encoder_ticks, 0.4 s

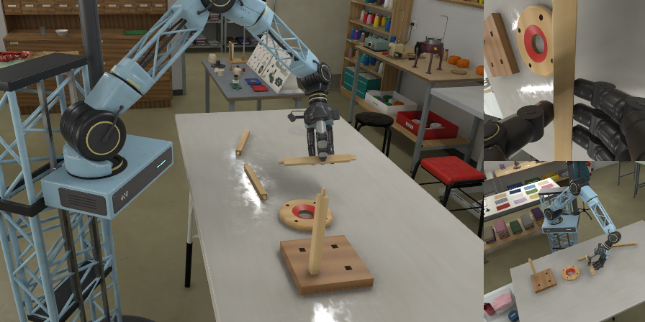R joints -57 44 -12 89 -30 70 -38, 619 397 1075, 26 -60 -75, -10 76 -64, 16, tips 0 -22 176, 30 16 179, 0 18 178, -30 19 178. Torso joints 585. Camera 777 -945 1683, -27 86 -43, 95 32 3
1396,2547,1909,3056,1702,2843,1618,16,0,-22,176,30,16,179,0,18,178,-30,19,178,585

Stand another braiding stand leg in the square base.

1428,2557,1885,3125,1542,2872,1406,1,0,-1,167,30,4,174,0,7,174,-30,8,174,585
